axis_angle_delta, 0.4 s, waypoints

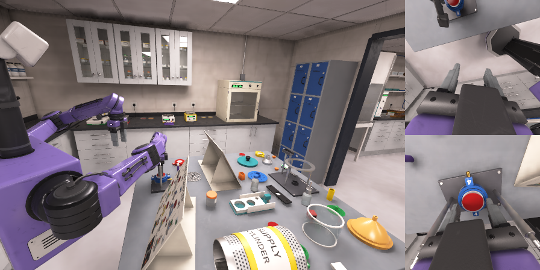R 615 37 91, 0 0 -100, -70 -71 0, 63. L 449 158 311, 0 1 -100, -94 -35 0, 58. Base. Camera -56 -644 646, 82 48 -32, 51 -86 4

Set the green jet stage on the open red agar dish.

right position: -0.7 -0.7 12.7; rotation: -0.13 0.01 0.99 3.0
left position: 0.0 0.0 0.0
base: 0.0 0.0 0.0
